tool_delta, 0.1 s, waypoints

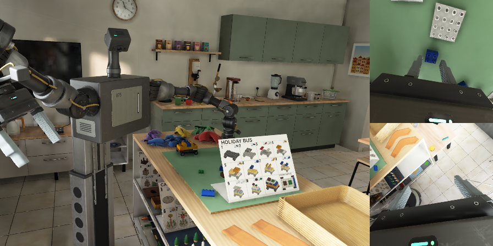R -293 212 547, 55 83 0, -8 6 -100, 110. L 303 644 1706, 0 100 0, 30 0 -95, 43. Base. Camera 702, 1 26 97, 100 -5 0

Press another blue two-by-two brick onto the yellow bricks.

R500501500 L500500500500501500500 B500500500
